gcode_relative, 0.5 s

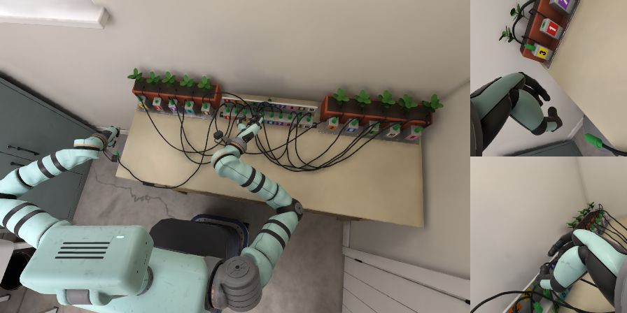R 583 -174 201, 90 27 -34, 32 -95 8, 11, tips 14 23 90, 14 56 91, 5 36 62. L 463 377 69, 0 31 -95, -100 6 2, 7, tips 15 -25 89, 15 -53 91, 5 -37 62. Base. Camera 229 -266 940, 25 15 -96, 17 -98 -10

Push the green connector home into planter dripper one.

T1 G91 G1 X0.0 Y0.0 Z0.0 A0.0 B0.0 C0.0 S10.9
T2 G91 G1 X-16.9 Y39.3 Z-18.8 A-3.2 B-8.5 C-14.6 S10.6
